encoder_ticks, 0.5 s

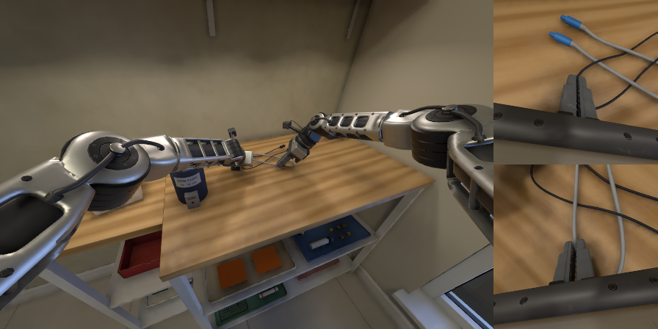R joints 97 37 -123 52 -36 54 -67, 625 -256 21, 25 48 -84, 89 -46 0, 5. L joints 93 -15 -132 41 -99 30 61, 673 -105 17, 70 -24 -67, -32 -95 0, 2. Torso joints 309. Base. Head -12 35. Camera 126 -18 398, 80 -16 -58, -20 -98 0
3148,2466,654,2643,1644,2664,1284,5,3107,1877,549,2518,923,2386,2744,2,309,0,0,2048,1916,2451

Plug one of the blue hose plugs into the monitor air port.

3226,2549,633,2762,1609,2668,1318,0,3107,1877,549,2519,923,2386,2745,0,309,0,0,2048,1916,2451
